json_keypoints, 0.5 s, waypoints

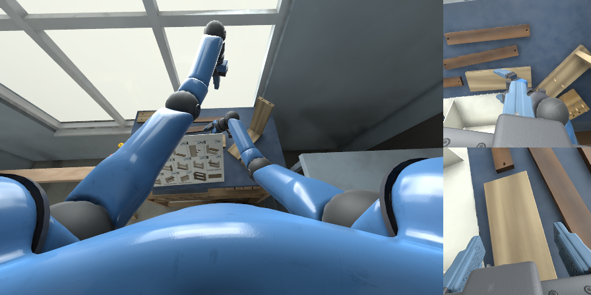R 581 77 913, 0 69 -73, 100 -7 -7, 94. L 710 -4 1174, 0 0 -100, -28 -96 0, 0. Base. Head -2 62. Camera 95 -3 1677, 47 -2 -88, -4 -100 0
{"right": {"points": [580.8, -5.6, 1000.7, 523.9, 80.8, 917.3, 637.4, 72.8, 909.5]}, "left": {"points": [709.9, -3.6, 1294.3, 707.1, -13.2, 1174.3, 712.6, 6.0, 1174.3]}, "base": [0.0, 0.0, 0.000], "head": [-0.040, 1.082]}

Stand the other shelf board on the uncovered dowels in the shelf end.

{"right": {"points": [572.8, -1.3, 994.7, 517.2, 85.7, 911.1, 631.2, 84.4, 911.6]}, "left": {"points": [710.0, -3.6, 1294.2, 707.1, -13.3, 1174.2, 712.7, 6.0, 1174.2]}, "base": [-0.2, 0.0, 0.000]}
